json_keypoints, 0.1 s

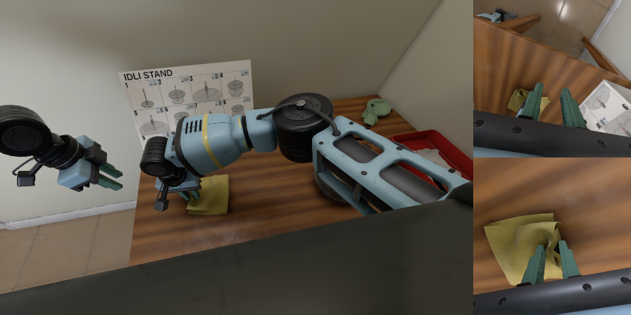R 428 74 27, -2 -16 -99, 14 98 -16, 23. L 450 247 144, 5 -25 -97, 99 16 1, 29. Base. Camera 153 -15 567, 58 -12 -80, -20 -98 0
{"right": {"points": [430.1, 93.1, 145.6, 424.9, 53.1, 30.6, 430.7, 95.1, 23.7]}, "left": {"points": [444.6, 276.8, 260.2, 474.4, 250.8, 144.3, 426.2, 242.8, 144.0]}, "base": [0.0, 0.0, 0.000]}

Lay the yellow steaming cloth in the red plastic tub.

{"right": {"points": [428.2, 93.8, 146.4, 424.0, 58.7, 29.7, 429.9, 101.0, 24.7]}, "left": {"points": [444.5, 276.9, 260.3, 474.4, 250.9, 144.4, 426.1, 242.9, 144.1]}}
